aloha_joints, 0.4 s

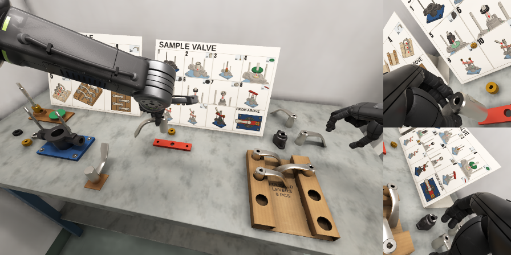R joints 125 79 -115 113 105 -51 -8, 493 -283 1043, 11 9 -99, 76 64 14, 44, tips 13 11 104, 20 67 105, 5 68 105, -9 34 55, -18 32 50. L joints 137 34 -134 123 75 -76 108, 494 191 1015, 1 13 -99, -89 -46 -7, 14, tips 13 -24 105, 20 -51 105, 5 -51 105, -8 -36 49, -18 -34 44. Torso joints 673. Base. Camera 135 16 1348, 71 14 -69, 20 -98 0
[2.386, 0.597, -2.339, 2.140, 1.316, -1.319, 1.886, 0.18, 0.013, -0.024, 0.105, 0.020, -0.051, 0.105, 0.005, -0.051, 0.105, -0.008, -0.036, 0.049, -0.018, -0.034, 0.044, 2.181, 1.371, -2.016, 1.977, 1.835, -0.884, -0.142, 0.54, 0.013, 0.011, 0.104, 0.020, 0.067, 0.105, 0.005, 0.068, 0.105, -0.009, 0.034, 0.055, -0.018, 0.032, 0.050, 0.673, 0.000, 0.000, 0.000]

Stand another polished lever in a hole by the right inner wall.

[2.425, 0.231, -2.247, 2.111, 1.521, -1.267, 2.087, 0.00, 0.013, -0.033, 0.102, 0.019, -0.047, 0.104, 0.005, -0.048, 0.104, -0.008, -0.036, 0.048, -0.018, -0.034, 0.044, 2.180, 1.372, -2.016, 1.978, 1.836, -0.883, -0.142, 0.54, 0.013, 0.011, 0.104, 0.020, 0.067, 0.105, 0.005, 0.067, 0.105, -0.009, 0.034, 0.055, -0.018, 0.032, 0.051, 0.674, 0.000, 0.000, 0.000]
